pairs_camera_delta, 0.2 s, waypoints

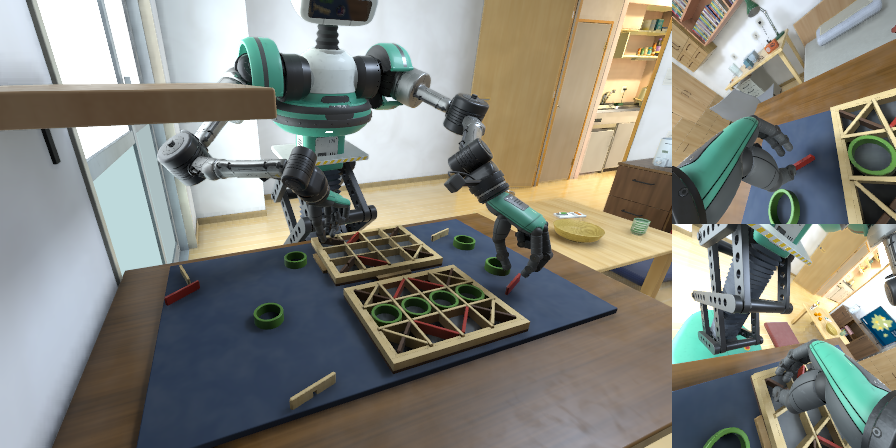R -22 24 781, 5 88 46, 47 -43 77, 14, tips 15 33 124, 24 63 125, 7 61 125, -10 41 62, -21 40 55. L 340 79 622, 9 94 32, -71 -17 69, 20, tips 15 -30 124, 24 -64 126, 7 -64 126, -10 -40 66, -22 -39 59. Base. Camera 384, -1 -92 -40

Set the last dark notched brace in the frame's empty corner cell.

R: position x=+0 y=-10 z=-10 rotation rx=-1.8 ry=-0.8 rz=+0.7 grip=-1 thumb thumb_x=+0 thumb_y=+0 thumb_z=+0 index index_x=+0 index_y=-2 index_z=+0 middle middle_x=+0 middle_y=+0 middle_z=+0 ring ring_x=+0 ring_y=-2 ring_z=+2 little little_x=+0 little_y=+0 little_z=+3 | L: grip=+1 thumb thumb_x=+0 thumb_y=+0 thumb_z=+0 index index_x=+0 index_y=+0 index_z=+0 middle middle_x=+0 middle_y=+0 middle_z=+0 ring ring_x=+0 ring_y=+0 ring_z=+0 little little_x=+0 little_y=+0 little_z=+0 | base forward=+0 left=+0 turn_left=+0.0
